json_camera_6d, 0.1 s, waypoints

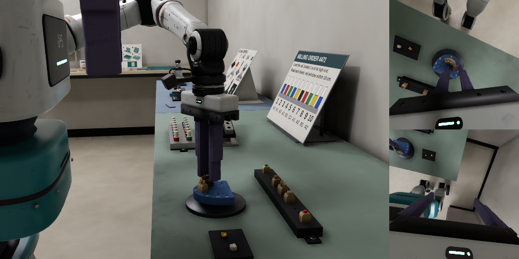R -78 -67 345, 2 97 23, 17 23 -96, 128. L 30 89 801, 1 97 23, -60 -17 78, 27. Base. Camera 336, -2 -97 -23
{"right": {"position": [-0.078, -0.067, 0.345], "rotation": [0.985, -0.056, 0.166, 0.174, 0.229, -0.958], "gripper": 0.128}, "left": {"position": [0.030, 0.089, 0.801], "rotation": [-0.801, 0.147, -0.580, -0.598, -0.174, 0.783], "gripper": 0.027}, "base": [0.000, 0.000, 0.000]}

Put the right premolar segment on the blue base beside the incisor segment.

{"right": {"position": [-0.078, -0.067, 0.345], "rotation": [0.985, -0.056, 0.166, 0.174, 0.229, -0.958], "gripper": 0.128}, "left": {"position": [0.047, 0.075, 0.796], "rotation": [-0.721, 0.169, -0.672, -0.693, -0.152, 0.705], "gripper": 0.030}, "base": [0.000, 0.000, 0.000]}
